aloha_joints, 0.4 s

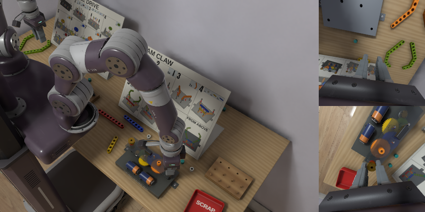R joints 70 16 38 106 -1 19 -24, 167 -487 101, -1 0 -100, 71 70 -1, 24. L joints 39 8 36 114 0 22 -39, 287 371 137, 0 0 -100, -1 100 0, 23. Torso joints 648. Base. Camera -230 -769 1029, 49 40 -78, 64 -77 0
[0.681, 0.142, 0.629, 1.985, 0.006, 0.390, -0.682, 0.25, 1.224, 0.281, 0.664, 1.856, -0.016, 0.340, -0.420, 0.26, 0.648, 0.000, 0.000, 0.000]

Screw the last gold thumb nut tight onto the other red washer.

[0.681, 0.141, 0.629, 1.985, 0.006, 0.391, -0.681, 0.25, 1.228, 0.278, 0.672, 1.854, 0.002, 0.336, 0.475, 0.00, 0.648, 0.000, 0.000, 0.000]
